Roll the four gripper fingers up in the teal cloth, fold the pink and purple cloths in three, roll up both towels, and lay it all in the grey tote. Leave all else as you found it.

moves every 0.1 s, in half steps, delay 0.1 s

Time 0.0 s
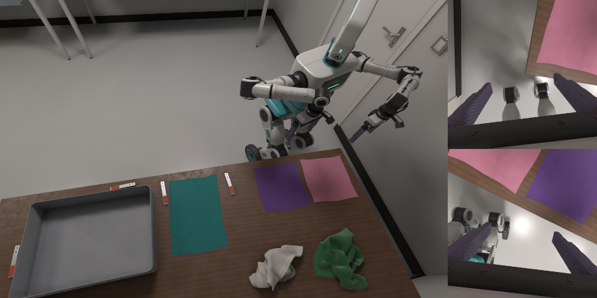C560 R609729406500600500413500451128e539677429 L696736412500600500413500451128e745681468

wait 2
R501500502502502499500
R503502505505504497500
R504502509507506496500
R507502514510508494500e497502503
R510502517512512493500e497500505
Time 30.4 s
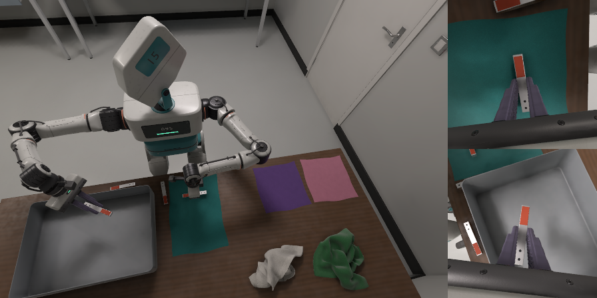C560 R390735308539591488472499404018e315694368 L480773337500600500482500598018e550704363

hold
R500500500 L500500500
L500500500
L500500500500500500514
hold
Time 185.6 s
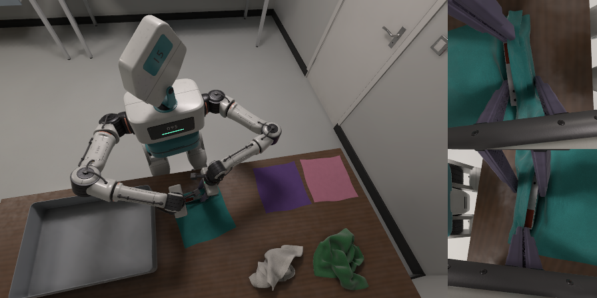C560 R466765329500594535529533410002e394684317 L487773338474596492471500596044e565705388

hold
hold
L500500500500500500492
L500500498
L501500496498500500492
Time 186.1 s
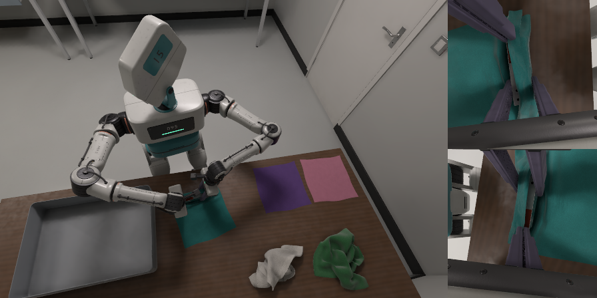C560 R466765329500594535529533410002e394684317 L487773337474596492471500596038e565705388

hold
L500502498500500500500
hold
L500500498
hold
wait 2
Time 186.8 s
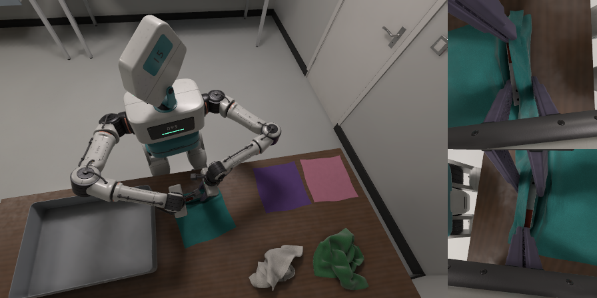C560 R466765329500594535529533410002e394684317 L487773337474596492471500596038e565705388

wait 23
R500500500500500500510
R500500498500500500509
R501498496500500500516
R501498496
R501496496502500500513e503494503
R499490496
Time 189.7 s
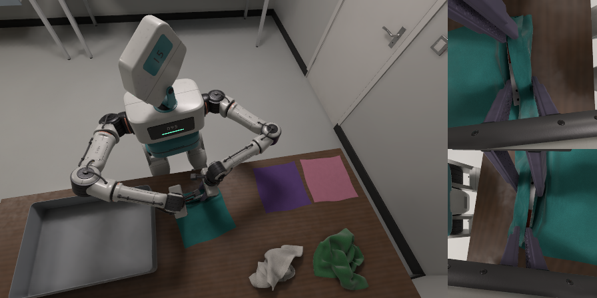C560 R467764328500594535529533410023e395683317 L487773337474596492471500596038e565705388

R499482496500500500503
R497472495
R498468493
R497478495
hold
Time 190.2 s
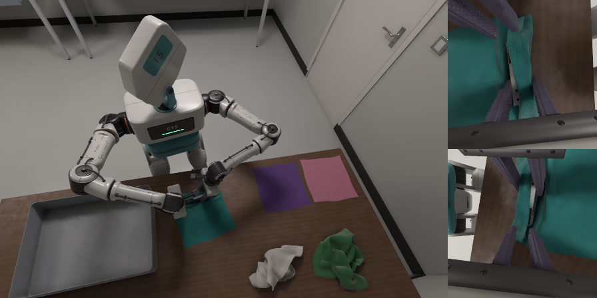C560 R466758327500594535529533410026e394681318 L487773337474596492471500596038e565705388

L500500498
R500500500
hold
hold
hold
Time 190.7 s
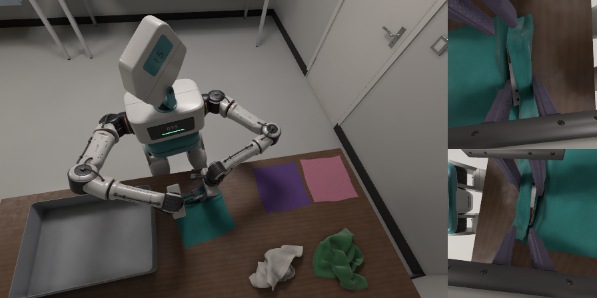C560 R466758327500594535529534410026e394681318 L487773337474596492471500596038e565705388

R501494502493500496503 L500496500508500502500
R505488505487500493508 L500492500515500506500
R507482506484502490500 L498488500519498507500
R507482506482502489507e476468513 L500486500521498505500
R507482506481500487500e478466515 L498484500523498508500
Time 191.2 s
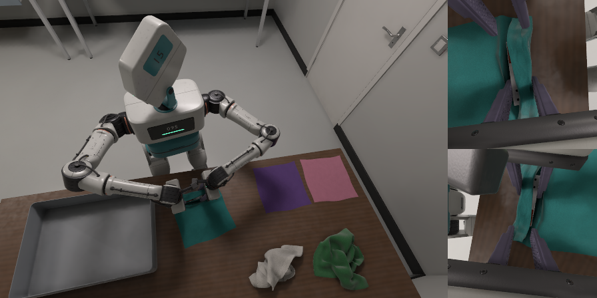C560 R467754328507597524530521407039e389675320 L488771337470595506471485594038e562706385

R509482506481500487505 L498482500525498508500
R509484506481500487500 L498484500527498509500
R506486508479500486506 L500486498527498509500
R506490508479500486500 L500484498527498509500
R508494508479498486505 L498482500526498511500e475500475
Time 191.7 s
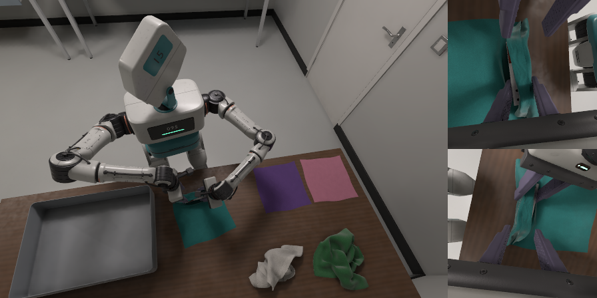C560 R469750330519598504532498405050e383668324 L487767336462588529471459587038e556708379

R509498506479498486500 L498482500526498511500e475502477
R509500506479498486505 L499486498527498509500
R506502508478498488500 L498492500527498509500
R506504508478498488504 L498496500525498508500
R508506508480498489500e504476516 L500496498523498508500
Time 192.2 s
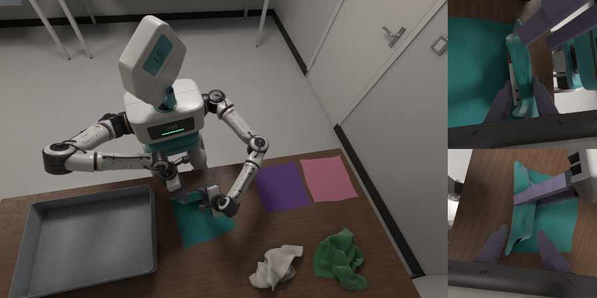C560 R471750332531594484532474409064e381662328 L487764336454574549475436573038e548711372

R506508508482498489504e507480514 L500498498523498508500
R505508505484496490500e508484510 L500498498521498507500
R505508505487496493500e511488507 L498498500517500506500
R503504505493498496500 L500498500509500504500
hold
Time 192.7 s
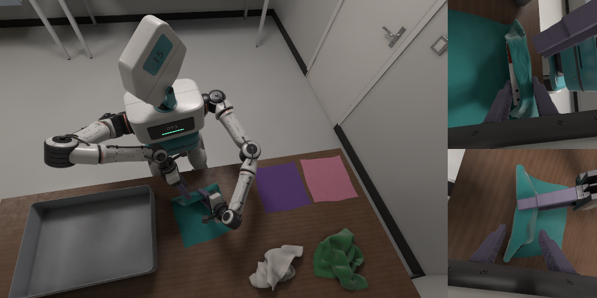C560 R473752333539588473531460414068e384658330 L487763336449562560478423561038e541715368

hold
hold
hold
hold
hold
hold
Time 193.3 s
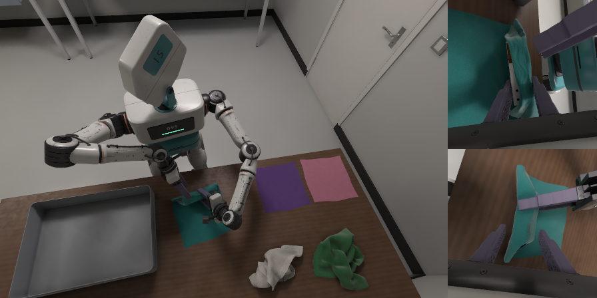C560 R473752333539588473531460414068e384658330 L487763336449562560478424561038e541715368

hold
hold
hold
hold
hold
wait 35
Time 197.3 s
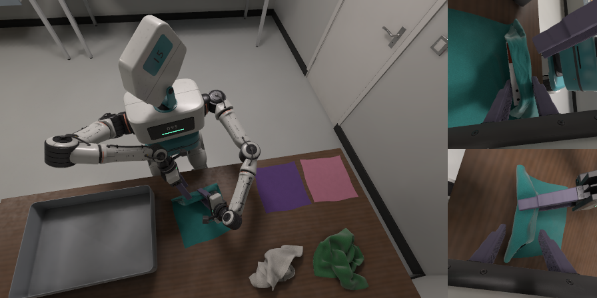C560 R473752333539588473531460414068e384658330 L487763336449562560478424561038e541715368

hold
R503508505491500496494
R504516509481500493490
R505518512481500493500
R506516508483500494488
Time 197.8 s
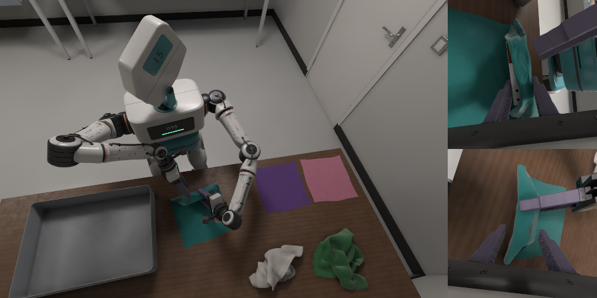C560 R473755335542584465530451418068e390657330 L487763336449562560478424561038e541715368

R503516505485500494500
R503514503485500494500
R504514499487500495500
R503512495488500497500
R504512493490500498500e525508498
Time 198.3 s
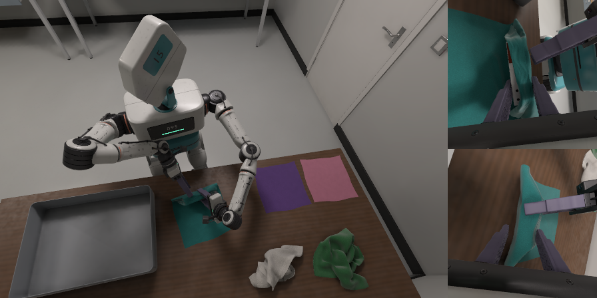C560 R475759335546576454527439425056e399660329 L487763336449562560478424561038e541715368

R504512493495500497500e521508499
R503514495e513510497
R502512492498500500500e508512494
R502512490 L500500500
R502514490
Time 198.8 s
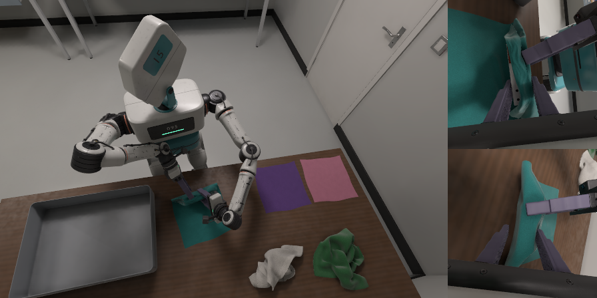C560 R476762333547573451526436428056e403663328 L487763336449562560478424561038e541715368

R504514491
R505512489
R503512488
R503512488
R502508492
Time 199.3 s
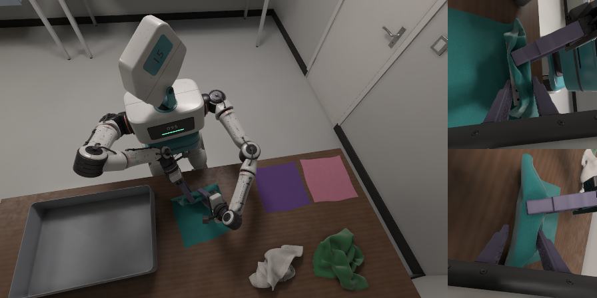C560 R477766330547574451526436428056e403666326 L487764336449562560478424561038e541715368

hold
hold
hold
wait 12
R500498498500500500492
hold
